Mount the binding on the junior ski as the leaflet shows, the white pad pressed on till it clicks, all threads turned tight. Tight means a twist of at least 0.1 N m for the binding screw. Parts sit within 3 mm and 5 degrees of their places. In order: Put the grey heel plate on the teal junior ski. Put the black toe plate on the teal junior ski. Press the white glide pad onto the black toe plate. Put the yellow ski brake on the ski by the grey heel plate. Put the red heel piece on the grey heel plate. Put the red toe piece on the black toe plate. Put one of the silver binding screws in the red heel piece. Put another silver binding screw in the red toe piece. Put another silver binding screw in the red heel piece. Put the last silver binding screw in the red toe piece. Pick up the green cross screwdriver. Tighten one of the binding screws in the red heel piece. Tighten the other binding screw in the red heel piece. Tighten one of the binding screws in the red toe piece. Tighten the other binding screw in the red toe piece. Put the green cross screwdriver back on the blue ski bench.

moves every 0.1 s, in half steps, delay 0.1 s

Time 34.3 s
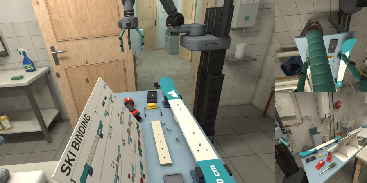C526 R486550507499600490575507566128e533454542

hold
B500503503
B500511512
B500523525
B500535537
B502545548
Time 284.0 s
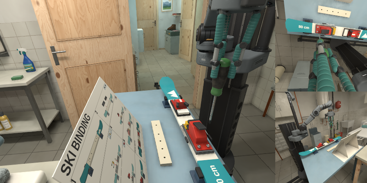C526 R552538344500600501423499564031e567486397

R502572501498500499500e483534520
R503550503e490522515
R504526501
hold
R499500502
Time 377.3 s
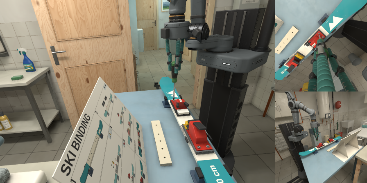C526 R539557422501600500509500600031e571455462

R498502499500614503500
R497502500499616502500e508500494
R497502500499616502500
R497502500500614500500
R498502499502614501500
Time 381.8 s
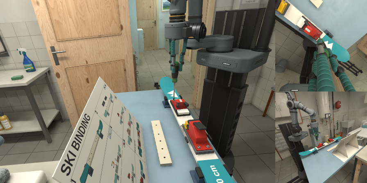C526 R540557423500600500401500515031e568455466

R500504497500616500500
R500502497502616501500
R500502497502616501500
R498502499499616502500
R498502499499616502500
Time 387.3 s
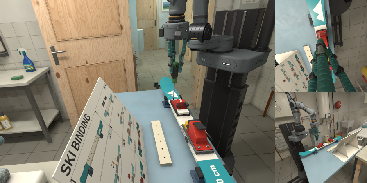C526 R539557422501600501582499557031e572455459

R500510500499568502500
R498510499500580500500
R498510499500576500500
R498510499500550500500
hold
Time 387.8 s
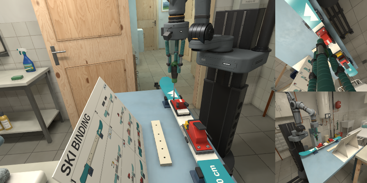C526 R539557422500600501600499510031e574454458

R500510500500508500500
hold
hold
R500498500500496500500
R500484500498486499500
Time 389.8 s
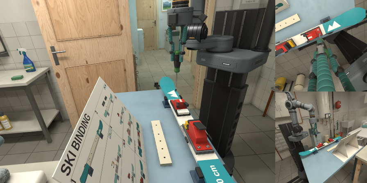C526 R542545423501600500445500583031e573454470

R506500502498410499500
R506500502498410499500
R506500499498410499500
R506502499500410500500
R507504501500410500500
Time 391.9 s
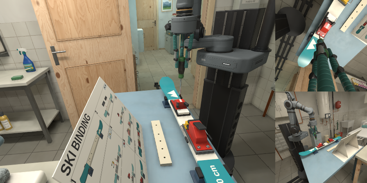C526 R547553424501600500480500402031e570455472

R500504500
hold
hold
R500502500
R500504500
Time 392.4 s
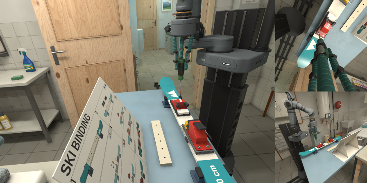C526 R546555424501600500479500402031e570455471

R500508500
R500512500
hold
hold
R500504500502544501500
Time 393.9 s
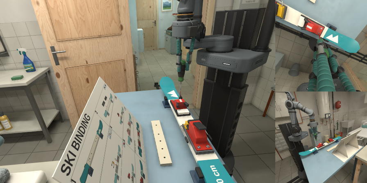C526 R547556423500600500408500538031e571455469

R500504497500610500500
R500504497500610500500
R500504497500610500500
R500504497500610500500
R500504497500610500500
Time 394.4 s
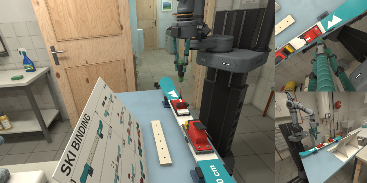C526 R547556423500600501485499599031e573454467

R498504499499610502500
R498504499499610502500
R497504497500610500500e505500494
R497504497500612500500
R497504500500610500500
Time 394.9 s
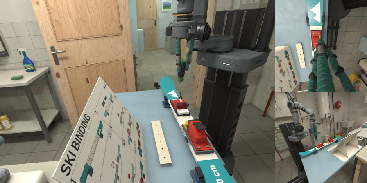C526 R547557423501600501583499556031e576454464

R497504500500610503500
R500504500500610503500
R498504499502602501500
R497504500500566500500
hold
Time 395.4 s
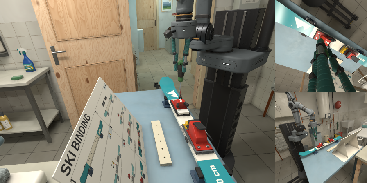C526 R546557423501600501593500464031e579454461

hold
hold
R500500497
R500496497500492500500
R500494497500452500500
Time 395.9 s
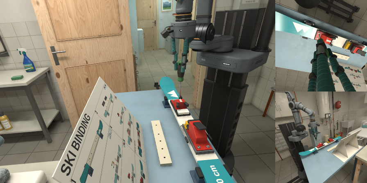C526 R546557423501600501592500460031e580454461

R501496498497410500500
R503498500497390500500
R503500500498388499500e479500516
R501500498498386499500
R503500500498386499500
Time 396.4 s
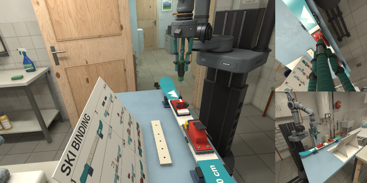C526 R547556422500600500594500535031e577454464

R503500500498386499500
R503500500498386499500
R502500501500388497500
R502500501500388497500
R502500501498386499500
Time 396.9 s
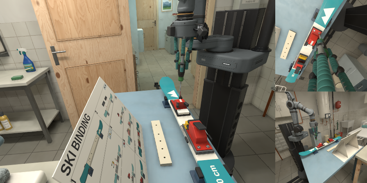C526 R547556422500600500514500599031e574454467

R503500503498386499500
R502500504498386499500
R500500503498386499500
R499500502498386499500
R499500502500386500500
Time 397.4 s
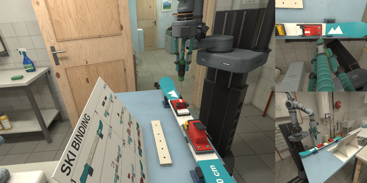C526 R548556423500600500420500560031e572454469

R499500502500386500500
R499500502500386500500
R497498503500386500500
R496498502500386500500
R497500500500386497500
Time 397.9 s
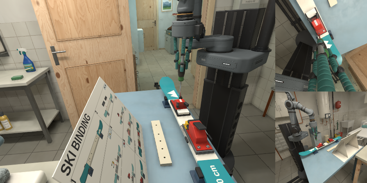C526 R547556424500600500414500449031e570455470

R498502499501394498500
R498504499500434500500
R500508500499484502500
R502506501499544502500
R502504501500590500500
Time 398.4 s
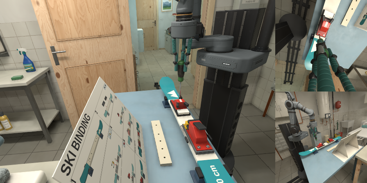C526 R547557423500600500457500410031e569455470

R500504500500612500500
R501504498503616500500
R501504498502616501500
R503504500500616500500
R501504498500616500500e498500499
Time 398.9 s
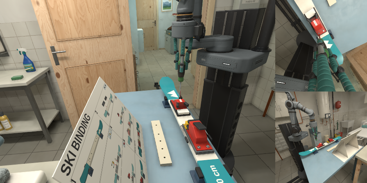C526 R547557423500600501402500483031e571455469

R503504497500616500500
R501504498500616500500
R500504497500618500500
R500504497500618500500
R500504497500616500500
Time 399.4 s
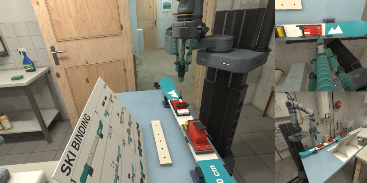C526 R547557423500600501447499585031e572454468

R500504497500616500500
R500504497500616500500
R500504497499616502500
R498504499499616502500
R497504497500616500500
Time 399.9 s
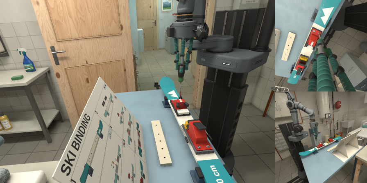C526 R547557423500600501548499588031e574454465

R497504497500618500500
R498504499499618502500e508500494
R500504500499616502500
R499504502499616502500
R497504500500608500500
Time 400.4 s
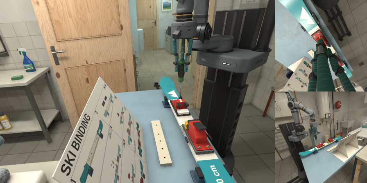C526 R546557423500600501599500510031e576454463

R498504499502570501500
hold
hold
hold
R498500499
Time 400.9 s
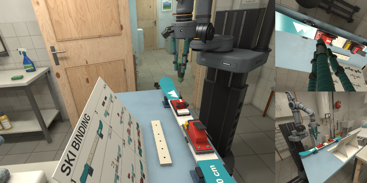C526 R546557423500600501592500460031e579454461

R498496499500494500500
R501496498500454500500
R501496498497410500500
R501498498497390500500
R501500498498388499500
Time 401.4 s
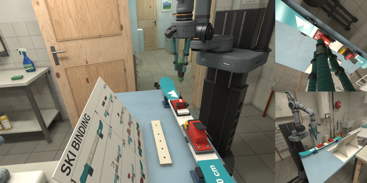C526 R546556422500600501600500493031e578454463

R503500500500386497500
R503500500500386497500
R503500500498386499500
R502500501498386499500
R502500501498386499500
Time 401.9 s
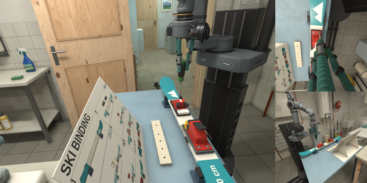C526 R547556422500600501554500584031e575454465

R502500501498386499500
R502498501498386499500
R502498501500388497500
R502500501500388497500
R500502503498386499500
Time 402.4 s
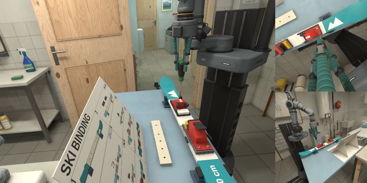C526 R547556423500600500444500583031e572454468

R499500504498386499500
R500500503498386499500
R499500502500386500500
R499500502500386500500
R499500502500386500500
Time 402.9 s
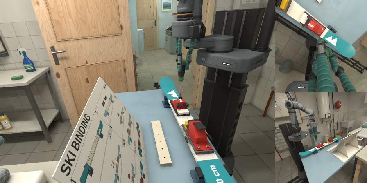C526 R547556423500600500400500501031e571454469

R497500503498386499500
R496500502498386499500
R497500500500394500500
R498502499500432500500
R500506500500484500500
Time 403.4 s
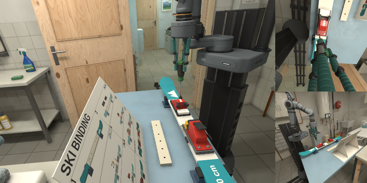C526 R547556424500600500449500414031e569455470

R500506500500544500500
R503504500502590501500
R503504500502612501500
R503504500502616501500
R501504498500616500500e498502499
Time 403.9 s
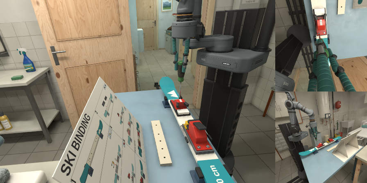C526 R547557424500600500417500444031e570455470

R501504498500616500500
R501504498500616500500
R501504498500616500500
R500504497500616500500
R500504497500616500500
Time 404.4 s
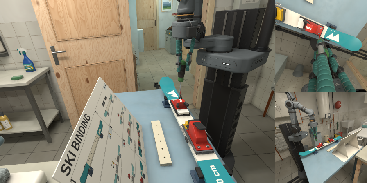C526 R548557423500600500411500545031e571455469

R500504497500616500500
R500504497500616500500
R500504497500616500500
R500504497500616500500
R498504499499616502500
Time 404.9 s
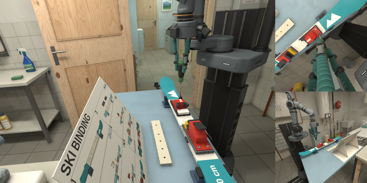C526 R547557422500600501507499600031e573454466

R498504499499618502500e504500495
R498504499500618500500
R496504499500616500500
R497504500499616502500
R500504500500616503500
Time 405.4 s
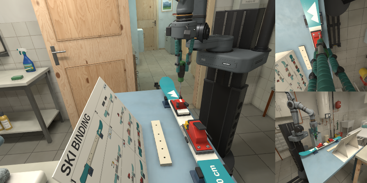C526 R546557423501600501591499541031e575454464

R500504500500616503500
R497504500500608500500
R497504500500568500500
R500504500500526500500
hold
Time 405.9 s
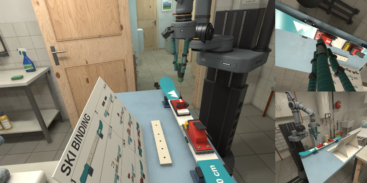C526 R546557423501600501592500462031e578454462

hold
R498500499
R498496499500494500500
R501496498500454500500
R503496497497410500500
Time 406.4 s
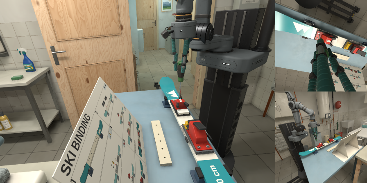C526 R546557423501600501594500466031e578454462

R501498498497390500500e480500517
R501500498498386499500
R502500501498386499500
R503500500498388499500
R503500500500386497500
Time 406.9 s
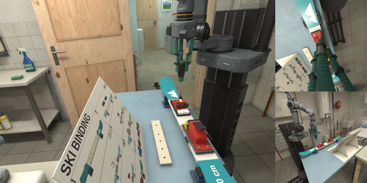C526 R547556422500600500584500554031e575454465

R503500500500386497500
R502500501498386499500
R502500501498386499500
R502498501498386499500
R502500501500388497500
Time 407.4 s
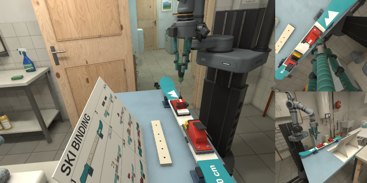C526 R547556423500600500482500598031e572454468

R500500503500386497500
R500500503498386499500
R500500503498386499500
R500500503500386500500
R499500502500386500500
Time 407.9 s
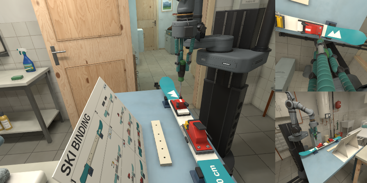C526 R547556423501600500409500542031e571454469

R497500503500386500500
R497498503500386497500
R499498502500386497500
R497500500500386500500
R496502499499394502500
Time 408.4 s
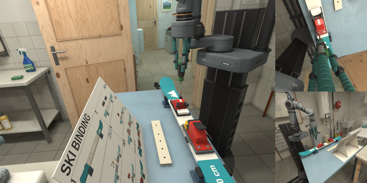C526 R547556424501600500420501440031e569455470

R498504499500434500500
R500508500500484500500
R500506500500544500500
R502504501500590500500
R503504500502612501500
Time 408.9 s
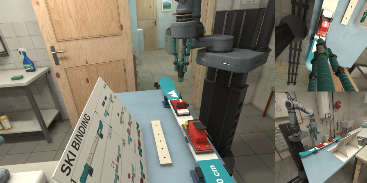C526 R547557424500600500447500415031e569455470

R503504500502616501500
R501504498500616500500
R501504498500616500500e498502499
R501504498500616500500
R501504498500616500500
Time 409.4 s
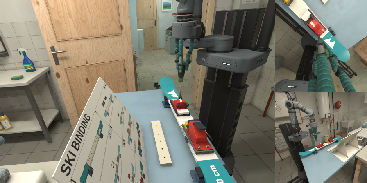C526 R547557423500600501400500504031e570455469

R501504498500616500500
R501504496500616500500
R500504497500616500500
R500504497500616500500
R500504497500618500500
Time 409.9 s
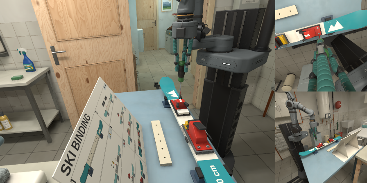C526 R547557423500600501465499594031e572454467

R500504497500618500500
R500504497499616502500
R498504499499616502500
R497504497500616500500e504500493
R497504497500616500500
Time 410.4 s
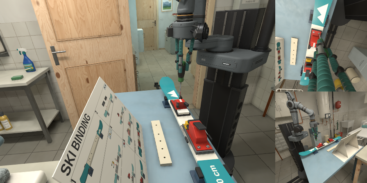C526 R547557423500600501566499575031e574454465

R497504500499616502500
R499504502499616502500
R498504499500618503500
R498504499502610501500
R498504499500568500500
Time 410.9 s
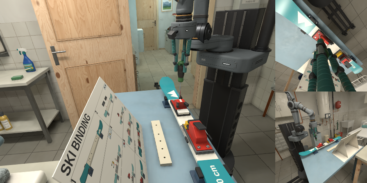C526 R546557423500600500599500489031e577454463

R500504500499526502500
hold
hold
R498500499
R498496499500494500500
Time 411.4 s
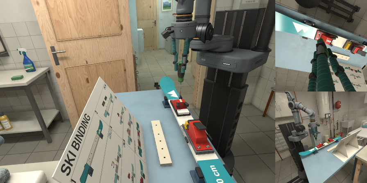C526 R546557423500600501591500460031e578454462

R500496497500454500500
R501496498497410500500e484500516
R501498498498390499500
R501500498498386499500
R501500498498386499500
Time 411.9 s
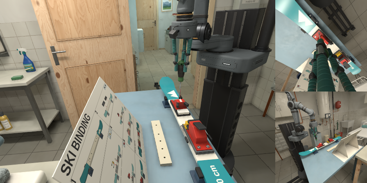C526 R546557422500600501597500525031e575454465

R503500500498386499500
R503500500498386499500
R503500500500386497500
R503500500500386497500
R502500501498386499500
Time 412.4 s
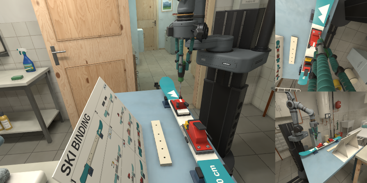C526 R547557422500600501525499597031e573454467

R502500504498386499500
R502500504498388499500
R500500503500388497500
R499500502500386497500
R499500502498386499500
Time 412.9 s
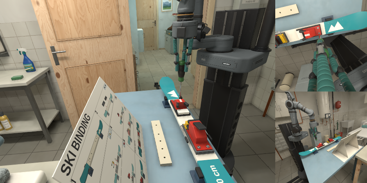C526 R547557423500600500427500569031e571454469

R500498503498386499500
R500498503500386500500
R499500502500386500500
R497500500500386500500
R497500500498386499500
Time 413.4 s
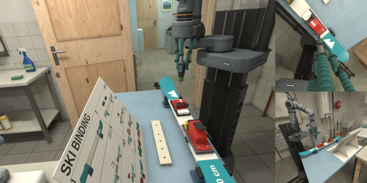C526 R547557423500600500405500469031e570455470

R497500500498386499500
R497500500500394500500
R499504502500432500500
R500508500500484500500
R500506500500544500500
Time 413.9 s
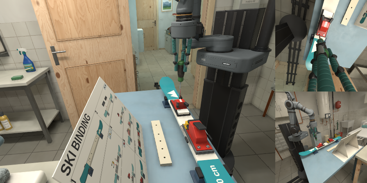C526 R547557424500600500458500409031e569455470

R503504500502590501500
R503504500502612501500
R501504498500616500500
R501504498500616500500
R501504498500616500500e498502499
